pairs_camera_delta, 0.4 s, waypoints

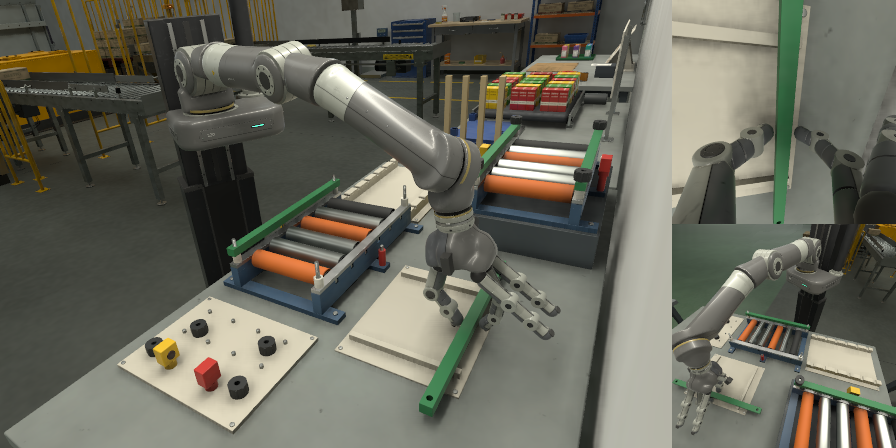R 234 161 762, 24 91 35, 81 0 -58, 27, tips 0 -26 176, 30 125 157, 0 24 178, -30 124 157. Base. Camera 538, -8 -89 -45

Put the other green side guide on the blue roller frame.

position x=+0 y=-1 z=+0 rotation rx=+0.0 ry=+0.0 rz=+0.0 grip=-11 thumb thumb_x=+0 thumb_y=+10 thumb_z=+0 index index_x=+0 index_y=+0 index_z=+0 middle middle_x=+0 middle_y=-5 middle_z=+0 ring ring_x=+0 ring_y=-1 ring_z=+0
